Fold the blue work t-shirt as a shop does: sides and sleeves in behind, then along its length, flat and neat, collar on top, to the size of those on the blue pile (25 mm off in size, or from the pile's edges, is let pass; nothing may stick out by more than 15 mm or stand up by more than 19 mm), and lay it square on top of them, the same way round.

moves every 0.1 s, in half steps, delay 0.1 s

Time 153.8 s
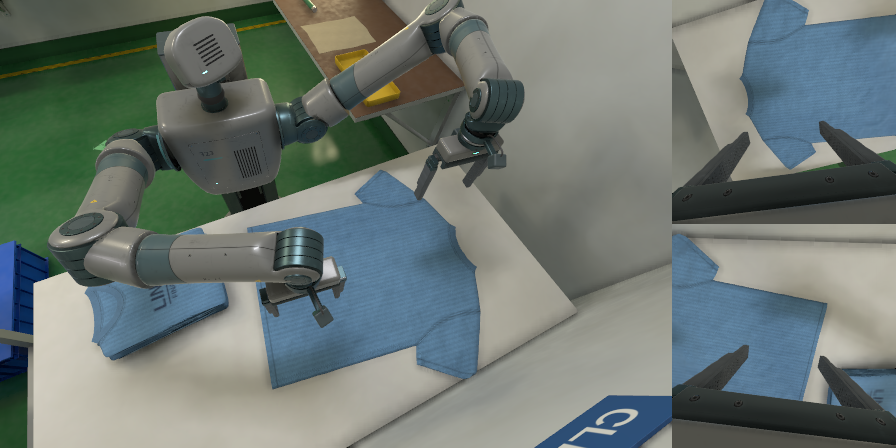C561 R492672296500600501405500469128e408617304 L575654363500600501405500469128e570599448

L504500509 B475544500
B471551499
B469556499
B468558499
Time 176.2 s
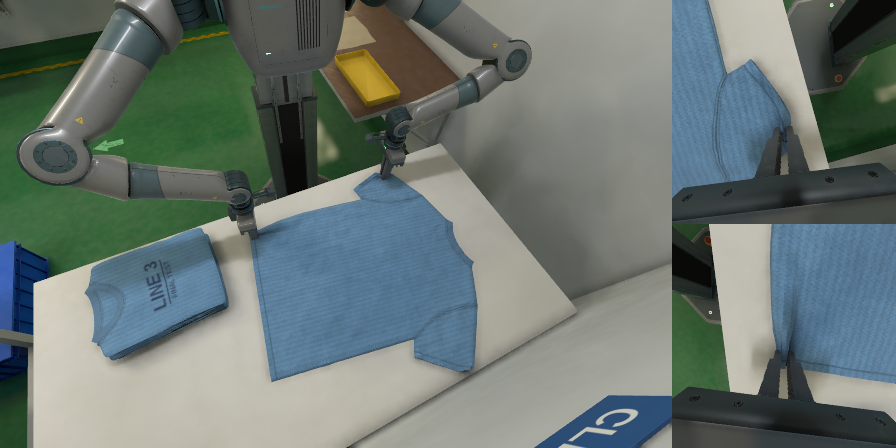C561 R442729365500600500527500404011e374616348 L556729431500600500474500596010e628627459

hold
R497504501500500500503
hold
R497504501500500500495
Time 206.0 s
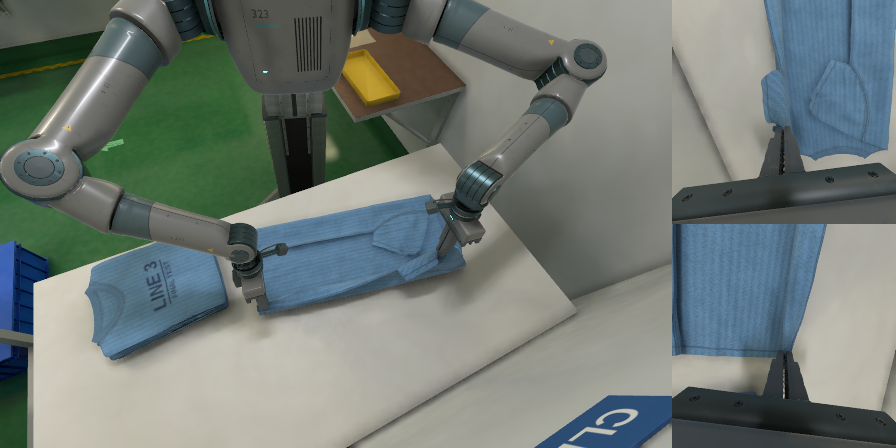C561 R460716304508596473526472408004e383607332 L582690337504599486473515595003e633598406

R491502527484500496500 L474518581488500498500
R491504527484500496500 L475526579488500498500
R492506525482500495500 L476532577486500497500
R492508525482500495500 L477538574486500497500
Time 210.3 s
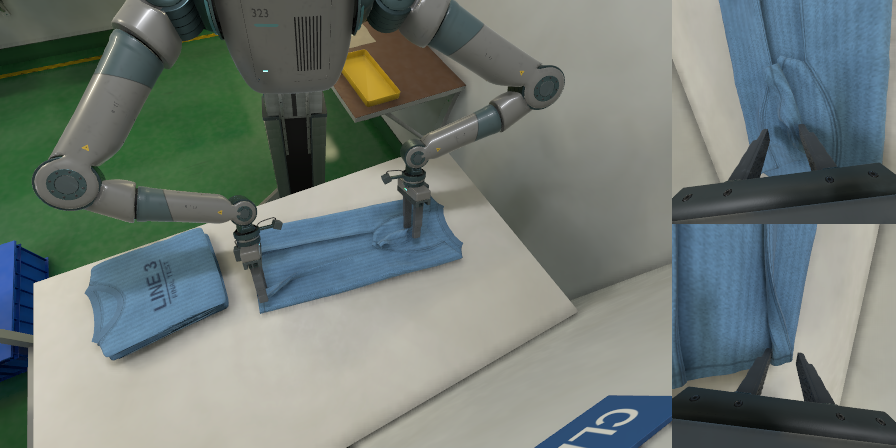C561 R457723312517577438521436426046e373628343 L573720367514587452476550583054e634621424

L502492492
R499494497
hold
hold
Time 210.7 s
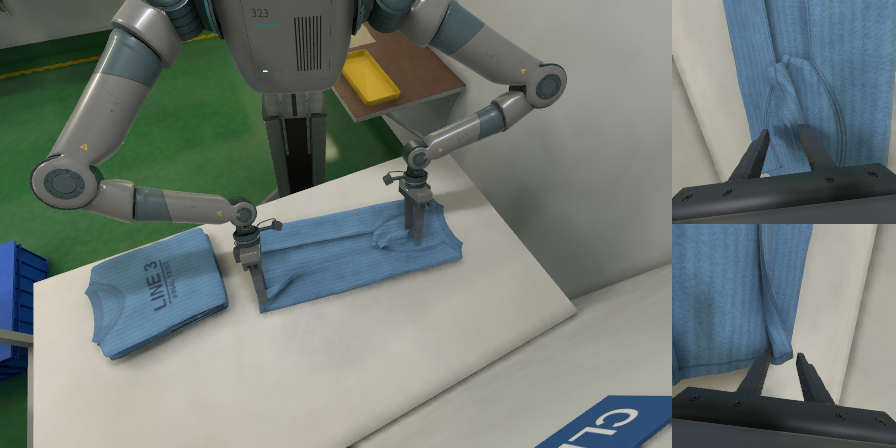C561 R457722311517577438521436426046e373627342 L574719365514587452476550584054e634620423

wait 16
R499500502506500501500 L496500503504500502500
R498502504516500504500 L494502503512500504500
R499504502529500509500e521454473 L494504503521500507500
R498506504539500511500 L492506503529500509500
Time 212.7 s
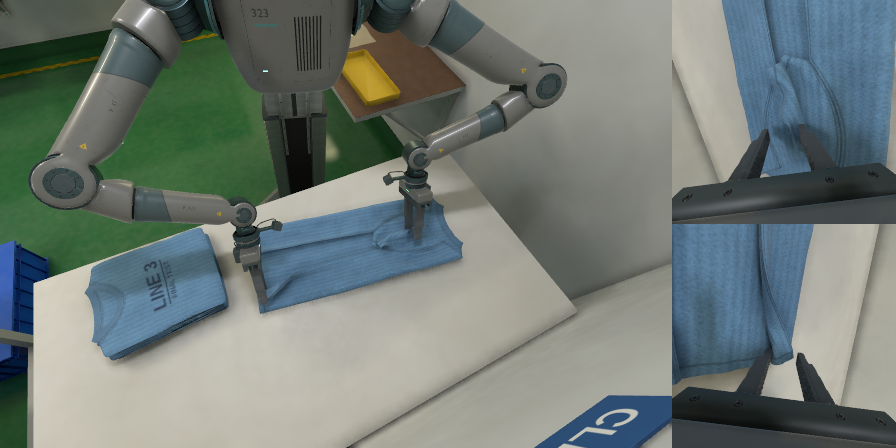C561 R457722311517579441521438424046e373626342 L574720365513588454476548584054e634620423

R498508504545500514500 L489506503533500510500
R498508508547500513500 L485506508536500510500e494476454
R496506512547500513500 L483508511536500510500e492478451
R494506515547500513500 L481508515536500510500
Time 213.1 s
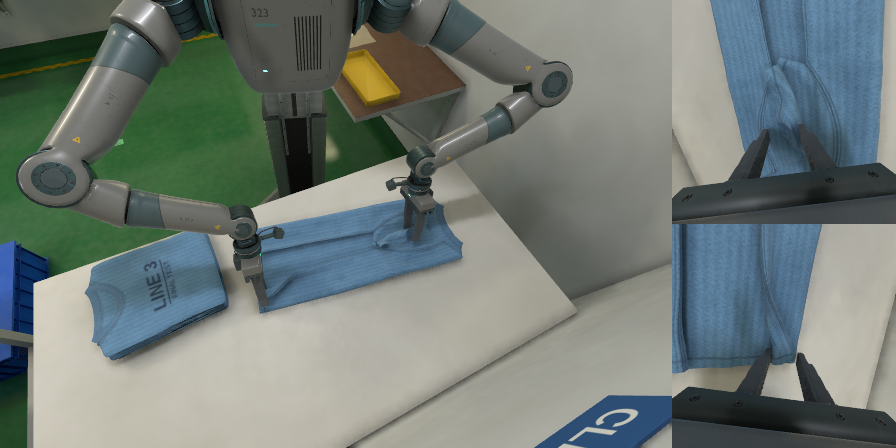C561 R457724312511591459525458413046e378617337 L572721366509595469474532591054e634617418

R494506520549500514500e550448469 L479510518536500510500
R493508526547500513500e551464475 L476510524535500511500
R494506529542500511500e543478482 L476510528531500509500
R492504532534502509500e528490490 L476508533525500508500
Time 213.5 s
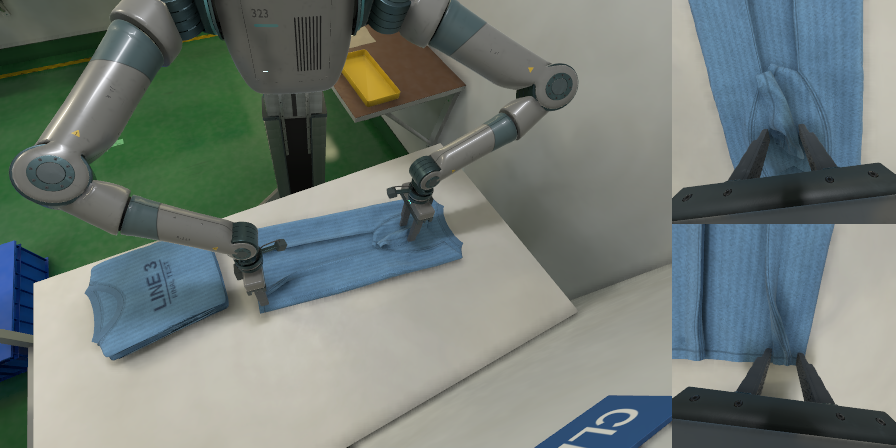C561 R456725314504599484527484405046e385609332 L569723368504599488473512595054e632614411

R490502537522500505500e513498496 L476504537
R487500538 L479502541508500502500
R486500540 L481500544
R485500542502500501500 L483498545
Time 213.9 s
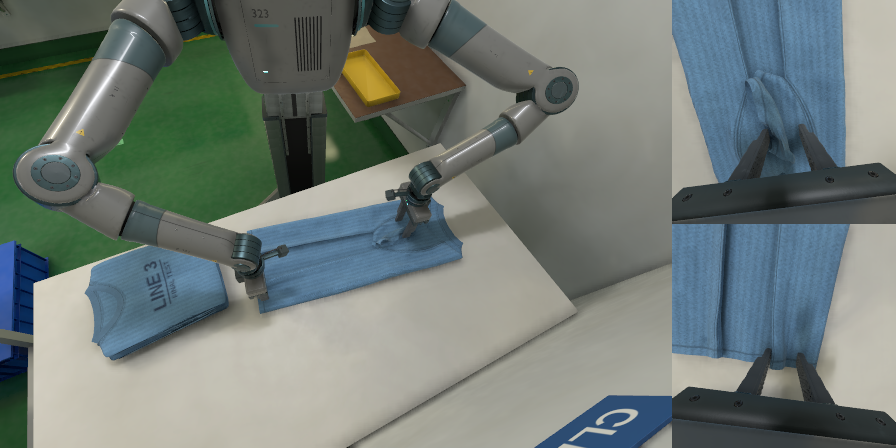C561 R455726320500600499528499404046e387608331 L566724374500600499473501596054e631615409

R486500540 L483498545
R488498541 L482498543
R488498541 L481498544
R488498541 L481498544
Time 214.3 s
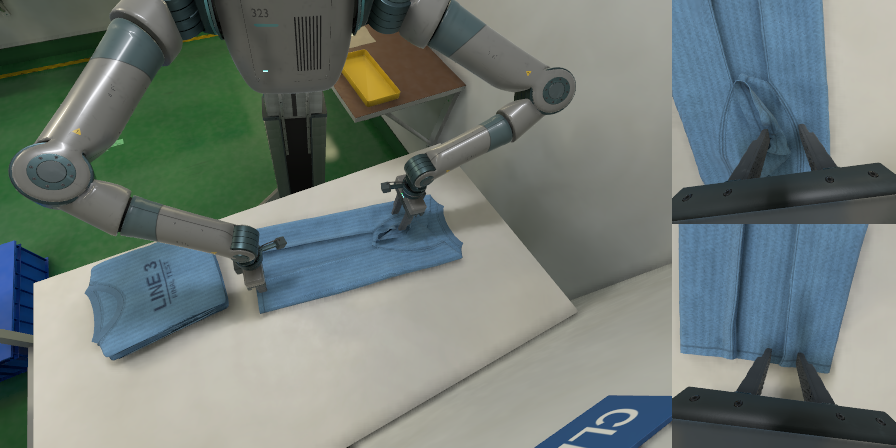C561 R453726325500600500527500404046e385608332 L564724380500600500473501596054e632616411

R488490541 L483490545
R486480540 L483478545
R488462541e481478501 L483462545
R489452539e482468500 L484452544
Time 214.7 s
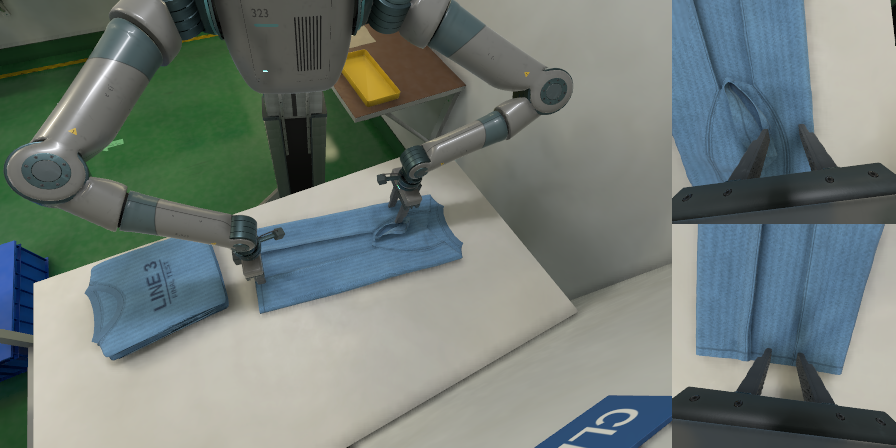C561 R452725331500600500528500404046e382609333 L561723387500600499473501596054e632617413

R491458529 L488458532
L493474519
hold
hold
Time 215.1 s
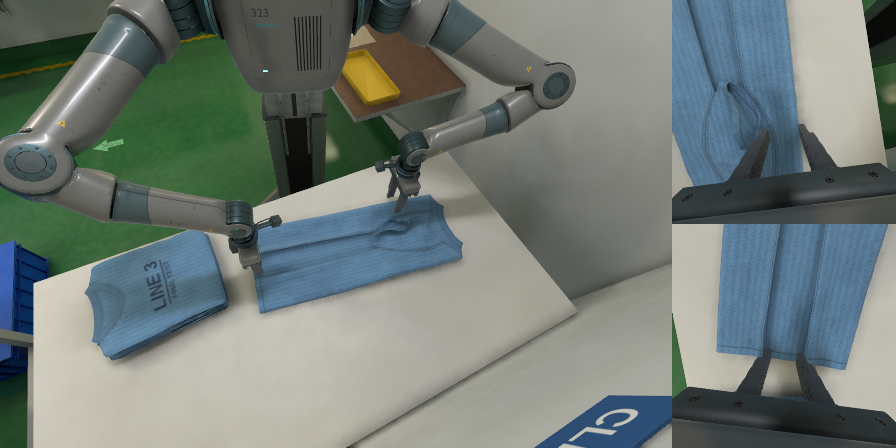C561 R450719336500600500528500404046e380605333 L559717393500600499473501596054e633616416

hold
hold
hold
hold
hold
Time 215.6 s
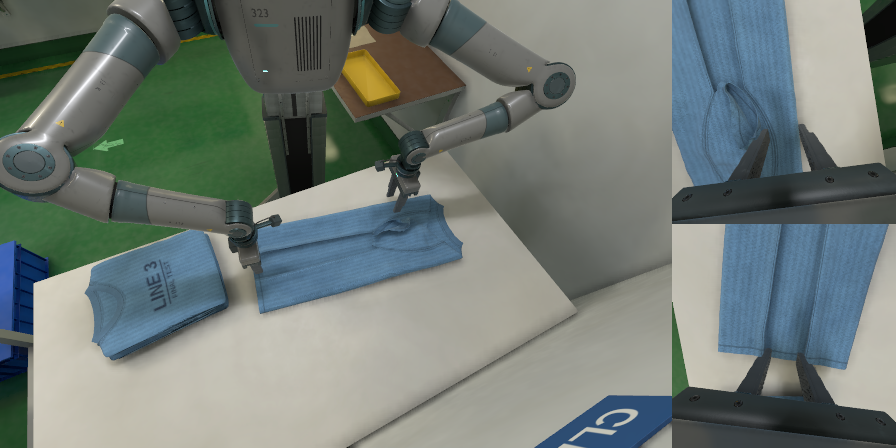C561 R450718336500600500528500404046e380604333 L559717393500600500473501596054e633616416

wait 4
L509494473500500500495
L521490446500500500491
L531486424
L533486418500500500495e500468475
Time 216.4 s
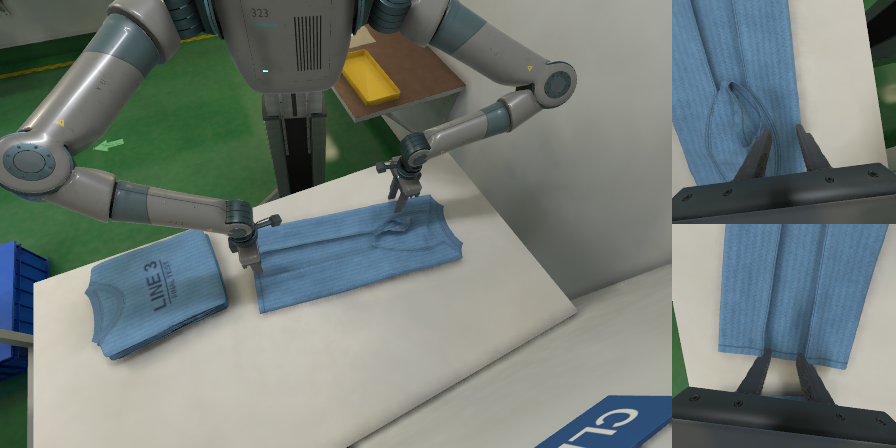C561 R450718336500600500528500404046e380604333 L561716388500600500473500596045e634614415

L533490420
L533492420500500500497
L532498422
L532500422500500500496
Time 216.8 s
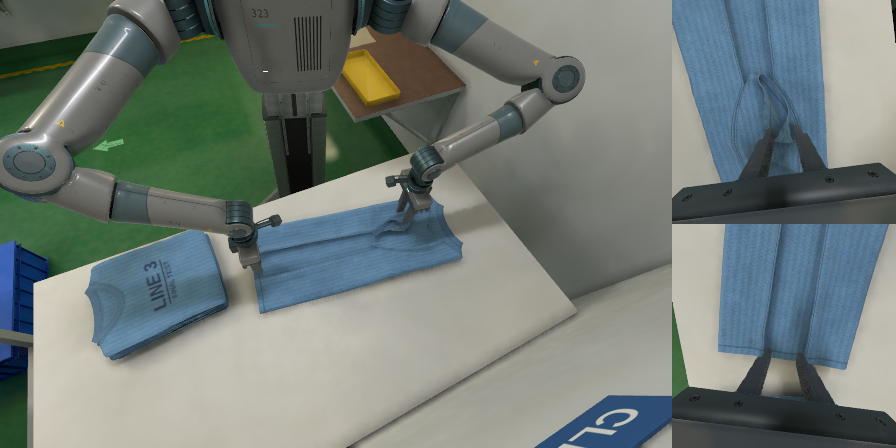C561 R450719336500600500528500404046e380604333 L566715377500600500473500596037e633610412

L531506424
L529508427498500499497
L524512440
L519516451
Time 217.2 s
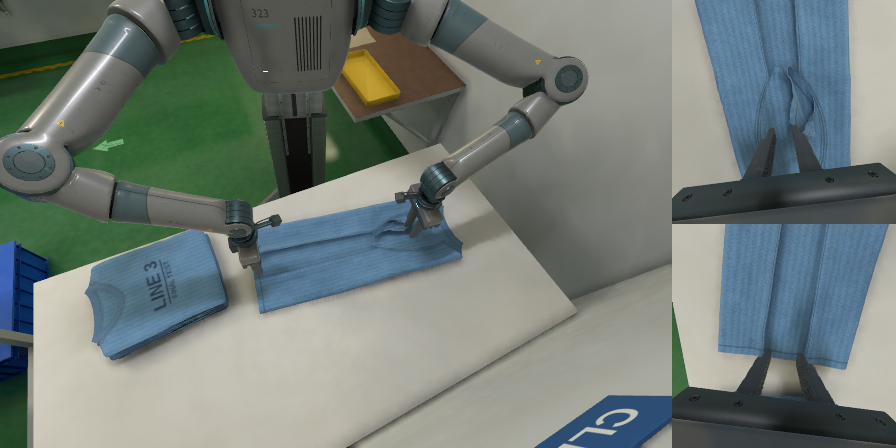C561 R450718336500600500528500404046e380604333 L572716363500600500473500596030e632609407

L512524468
L507534481
L502538492
L498536499
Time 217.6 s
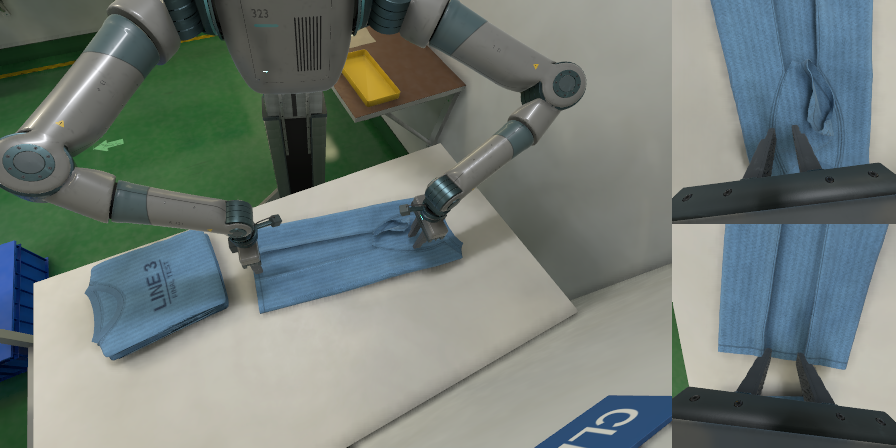C561 R450718336500600500528500404046e380604333 L574720357500600500473500596030e630611405

L496526512e495508493
L491514529e499506502
L486504549
L481500562
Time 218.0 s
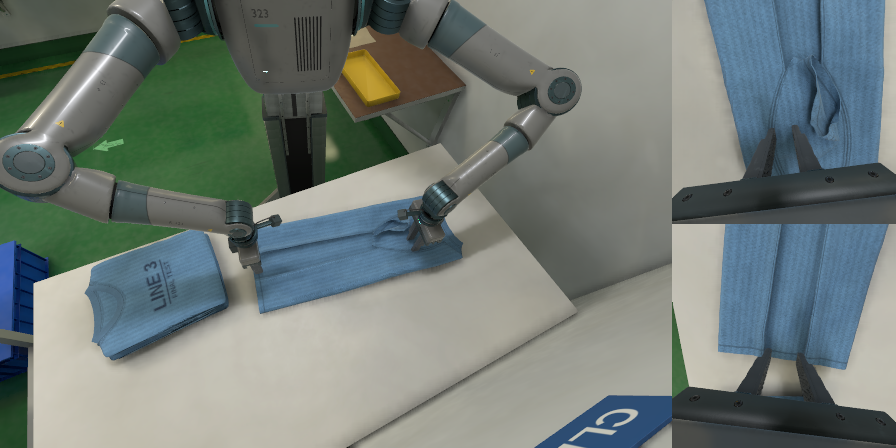C561 R450718336500600500528500404046e380604333 L574725358500600500473500596030e630613404

L481500567
L479500566
L480500564
L480498564
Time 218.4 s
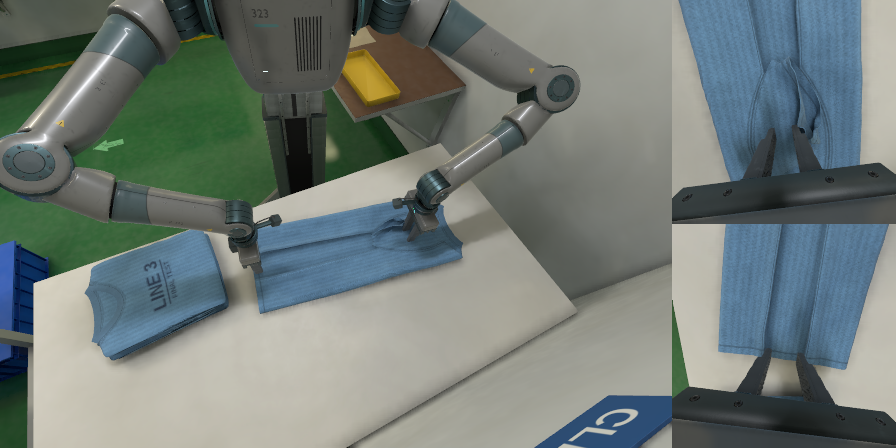C561 R450718336500600500528500404046e379604333 L570725369500600499473501596030e632614410

L480498564
L478498563
L481500562
L482500561
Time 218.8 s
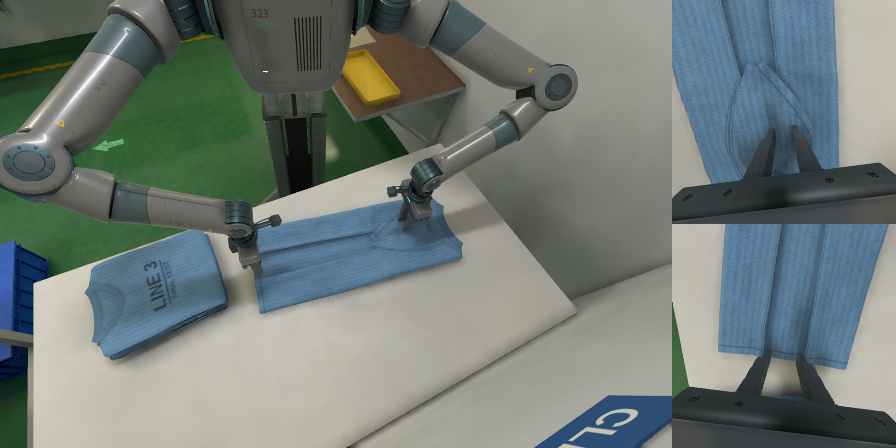C561 R450718336500600500528500404046e379604333 L568725378500600500473501596030e633615413

L482500561e503506515
L481500558
L481500558
L482500556
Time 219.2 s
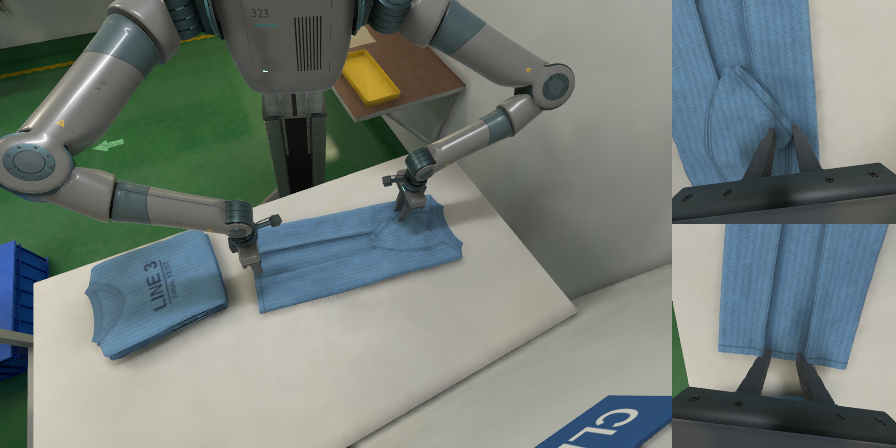C561 R450718336500600500528500404046e380604333 L565725387500600499473501596030e633616416

L485500551
L486498545
L489490535
L490478528
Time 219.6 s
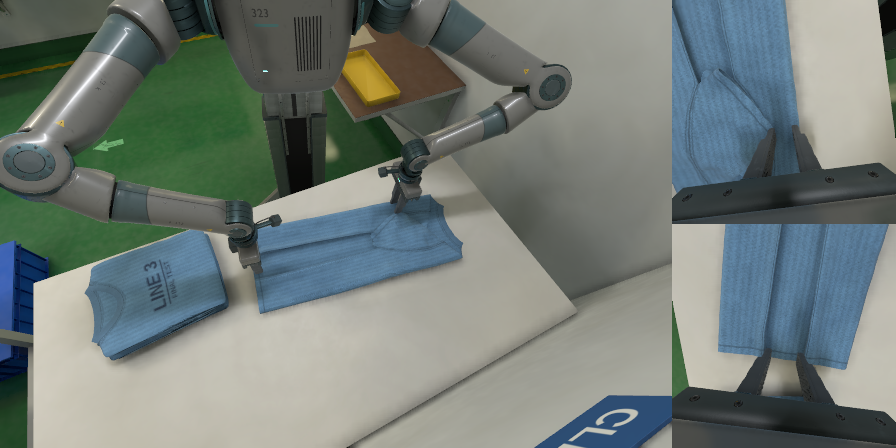C561 R450718336500600500528500404046e380604333 L563726395500600500473501596030e634618419

L492462520
L492452516
L495458509
hold
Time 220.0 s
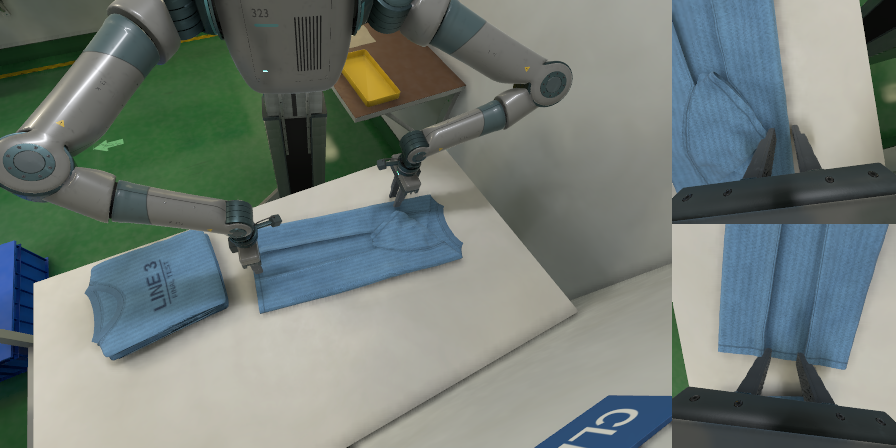C561 R450718336500600500528500404046e380604333 L562721399500600499473501596030e635617421

hold
hold
hold
R500498500500504500500 L492498498500498500503
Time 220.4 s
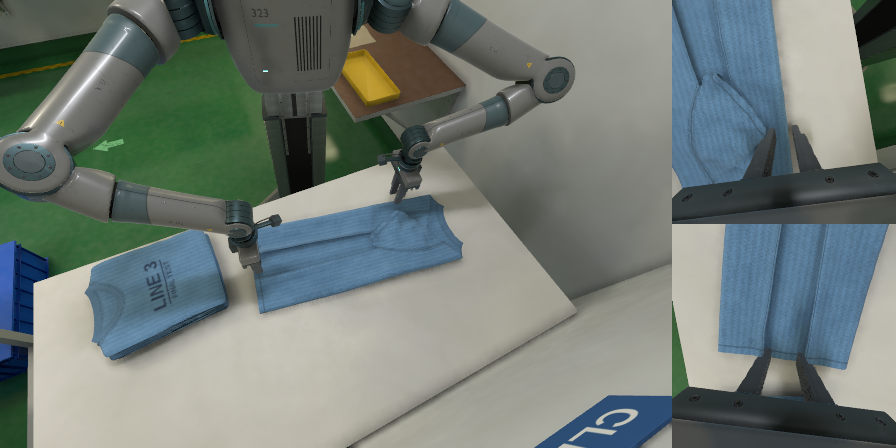C561 R450718336500600500528500404046e380604333 L562718399500600500473500596030e635616422

R501498498500506500503 L484496496500494500505
R503498495500512500500 L470494489500488500500
R503498490500518500500 L453492482500482500503
R505498487500526500500 L432492474500474500500e464538427
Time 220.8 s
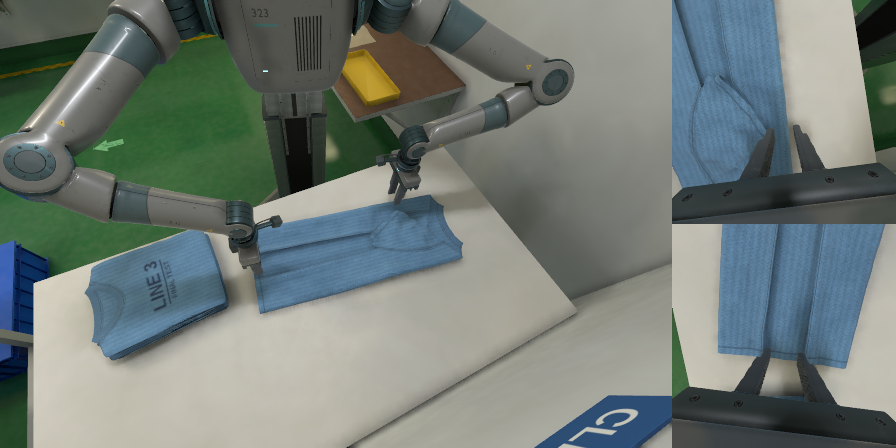C561 R451718336500600500525500403049e380605333 L560718398500600500470500596035e635617420

R507498483500534500500 L415490469500468500503e449548408
R510498480500540500500 L399490464500460500500
R509498478498544499500 L388490460500456500500
R512496477498546499500 L379492460500454500500
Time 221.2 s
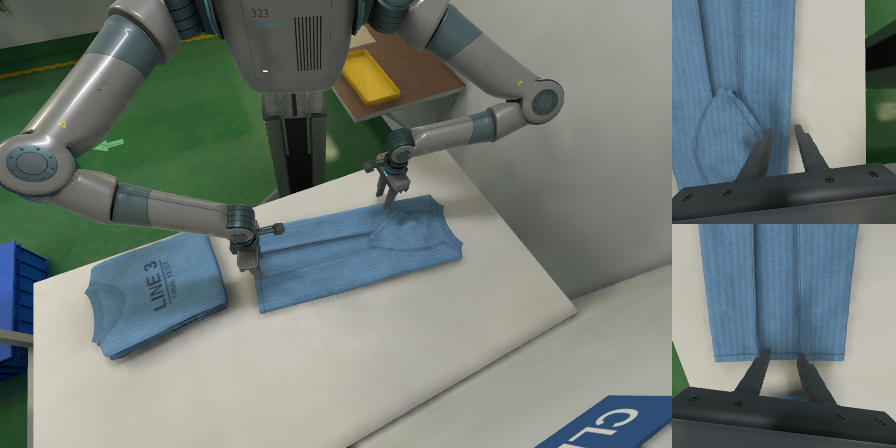C561 R452718333499600500509500400049e380606333 L548717394500600500455500590041e628624408

R510498476498546499503 L376492460500454500505
R513498475500548500500 L376492460500454500500
R513498475500548500500 L376494460500452500503e391564414
R513498475500548500500 L377494463500452500500e386560420
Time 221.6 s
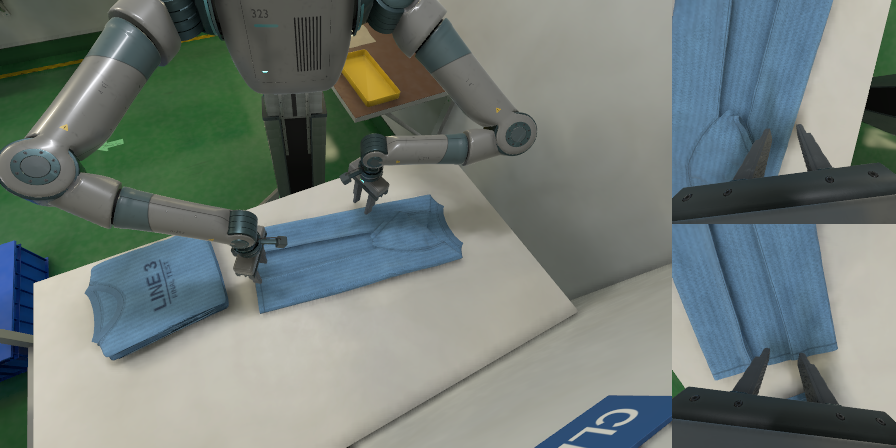C561 R454718329500600500483500401052e381608333 L530716387500600500434500576046e613636392

R513500475500548500500 L375496462500452500500e384556428
R513500475500548500500 L377496463500454500500e381556438
R513500475498548499503 L375498462499454502505e381552447
R513500475498548499500 L377498463499452502500
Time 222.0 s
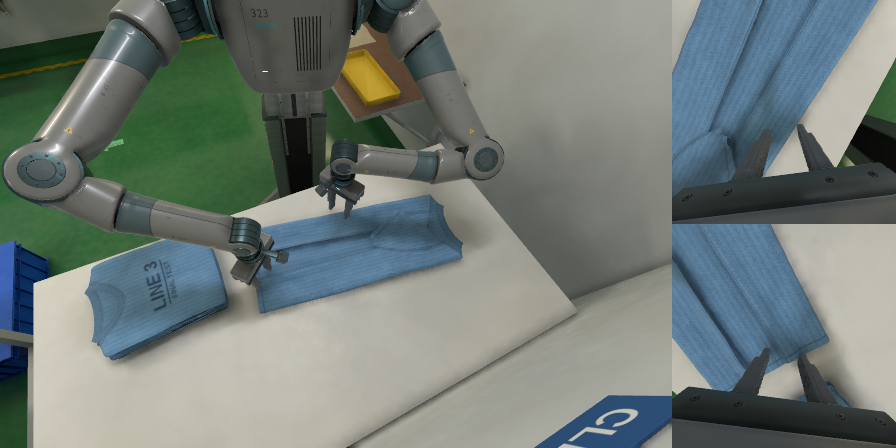C561 R456718324500600500455500411052e383610333 L508715380501600501415500553054e589647378

R512502477500546500500 L376500465497452501500
R513502475500546500500e517512498 L376500465498452499500
R512504477500548500500e517512498 L376502465498454499500
R513504475498548499500e517510498 L376504465499454502500
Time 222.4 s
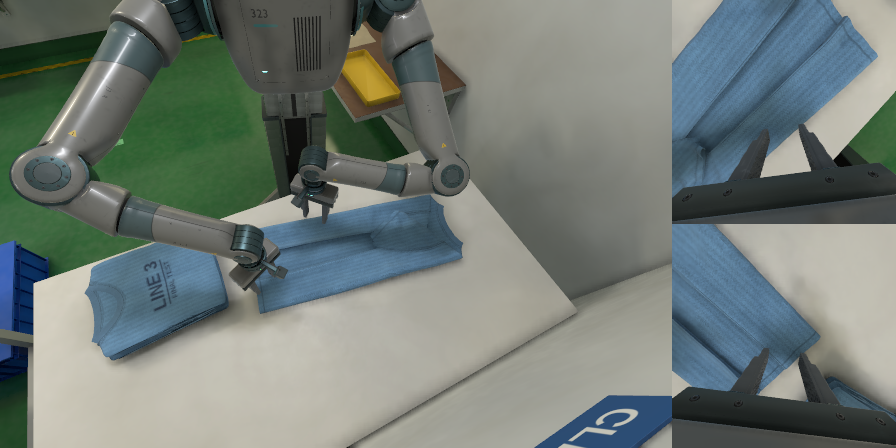C561 R458719321500600501436500423055e384612333 L491715375500600500405500532054e574653374

R512506477500548500500 L377506463499454502500
R512506477500548500500 L379508464499452502500
R512508477500546500500 L381510465499452502500
R511510479500544500500 L386514468497454501500
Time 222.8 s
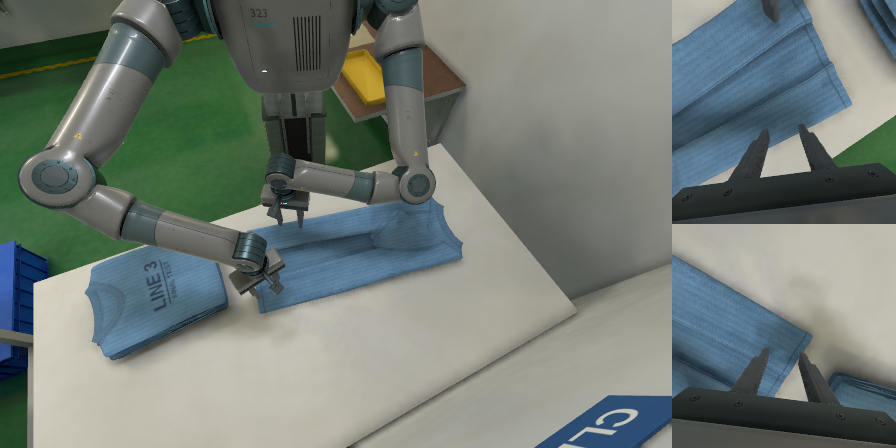C561 R460720316500600501418500443055e386613332 L471716369501600501400500507054e555659371

R510512480498542499500 L395518472497458501500e394516501
R507512483497536501500 L411522476497466501500
R506510489497530501500 L431524482499472502500
R504506493499522502500 L455522488499480502500
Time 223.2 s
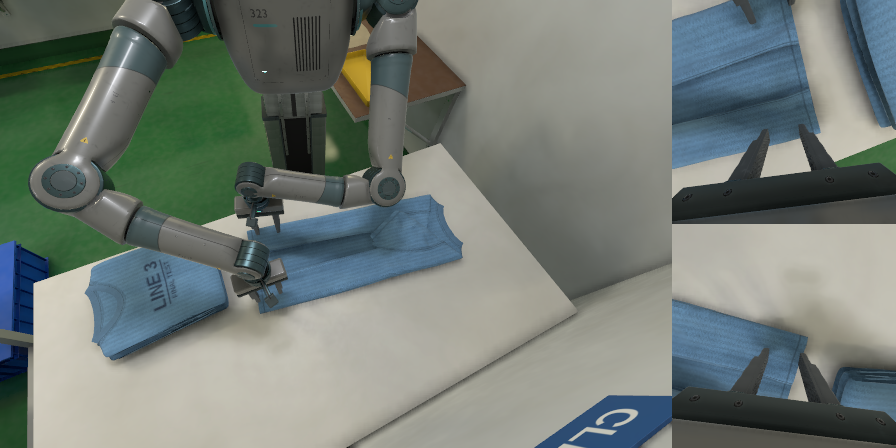C561 R461722313500600501407500463055e388617333 L454719364501600500401501483054e537662372

R504504497500514500500 L474520493499486502500
hold
L497506501
R502498501
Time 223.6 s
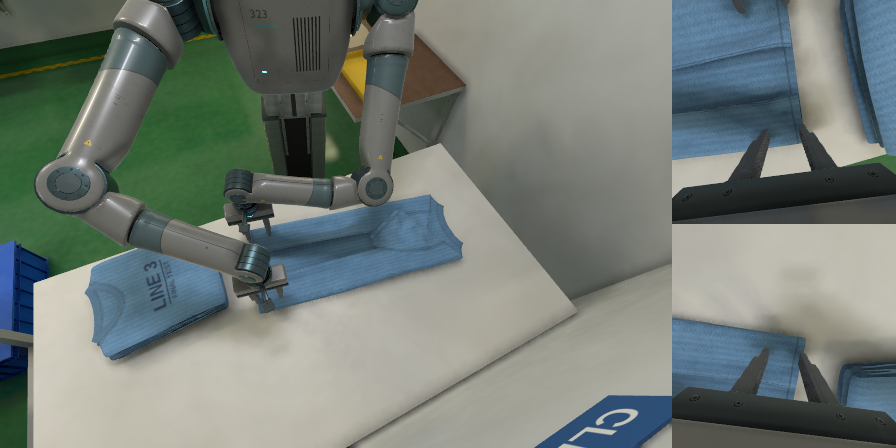C561 R461723312500600500404500473055e388618333 L447723362500600501403500474054e531664373

hold
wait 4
R504496502 L503498504
hold
hold
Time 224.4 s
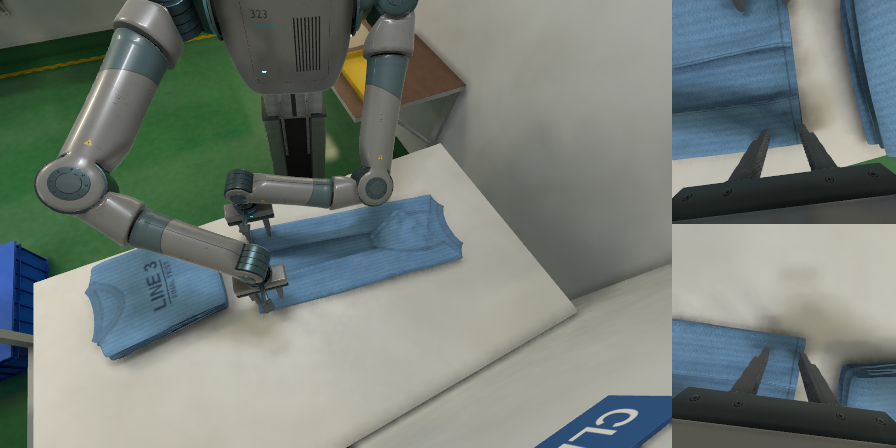C561 R461723312500600500404500473055e388618333 L447723362500600500403500474054e531664373

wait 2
R501502503 L502502501
R503508504 L502508501
R503514504 L504514502
R503518504 L503520504
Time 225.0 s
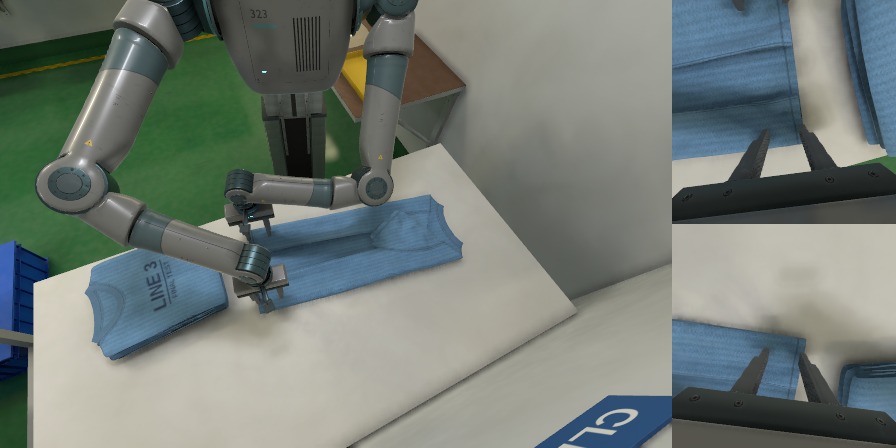C561 R462724312500600500404500473055e389619333 L448724362500600500403500474054e531664374

R504522502 L503522504
R505522503e513510500 L501522503
R504520505 L502518501
R503516504500502500497 L502514501
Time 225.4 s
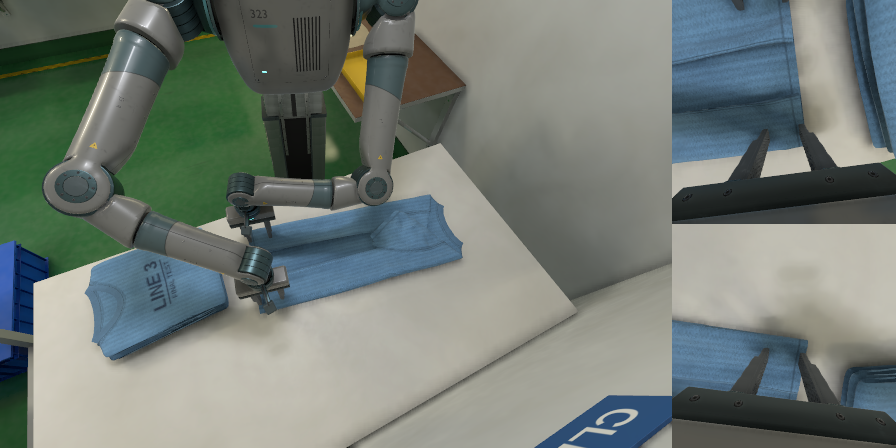C561 R462727312500600500404500473055e390620333 L448727362500600500403500474054e531665375

R501508503500502500509 L502510501
R501506503500500500492 L502506501500498500492
R503504504 L504506502
R505504503500500500494 L507504504500498500495
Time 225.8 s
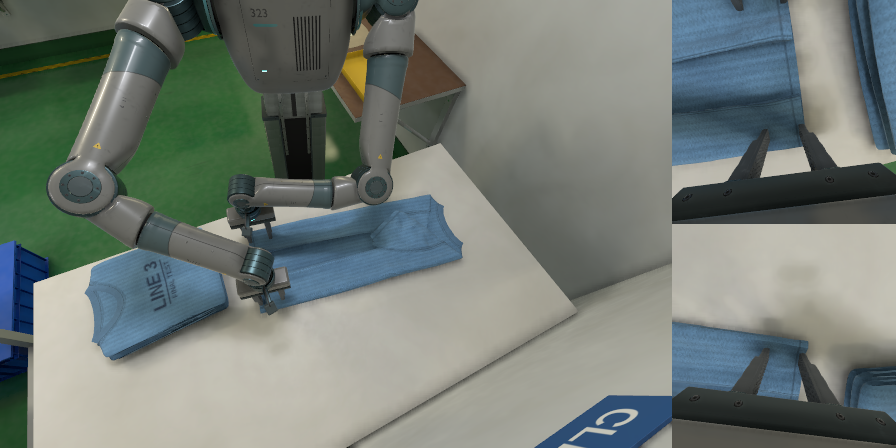C561 R462728312500600500404500474049e391621333 L448728362500600500403500474047e531665375

R507504504 L510504503
R509504505500500500494 L512504504500500500494
R511504506 L512506504
R511504506500500500495 L512506504501500498495
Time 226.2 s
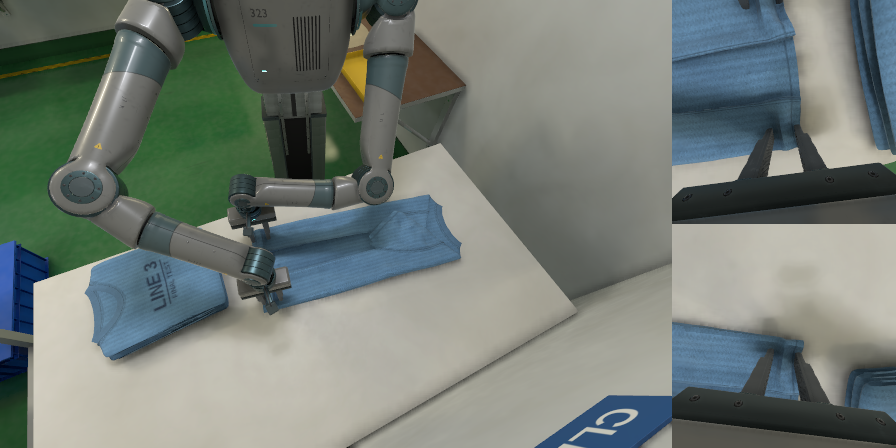C561 R463728312500600500404500474038e391621333 L448728363499600500404499473038e532666376

R511504506 L513504505
R510504507500500500495 L513504505501500498493
R510504507 L513506505
R510504507501500498494 L512506504500500500495
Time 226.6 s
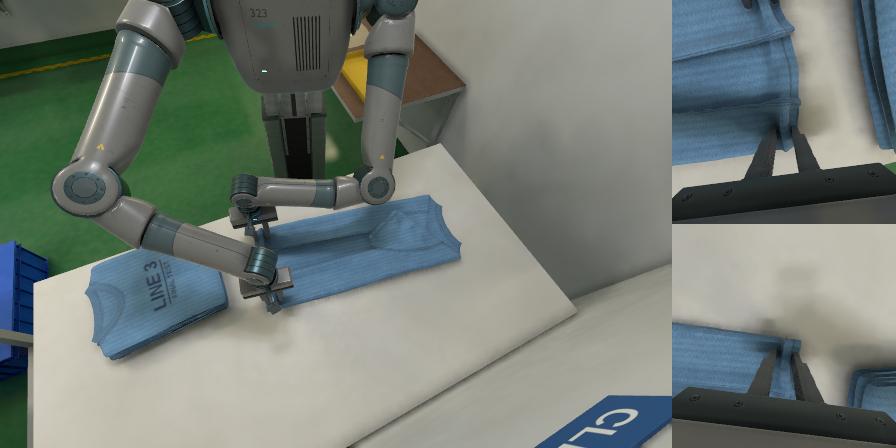C561 R464728312499600500403499474028e393621333 L450728363500600500404500473027e534666376

R510504507 L512506504
R509504505501500498494 L512506504500500500494
R511504506 L513506505
R511504506500500500492 L513506505501500498491
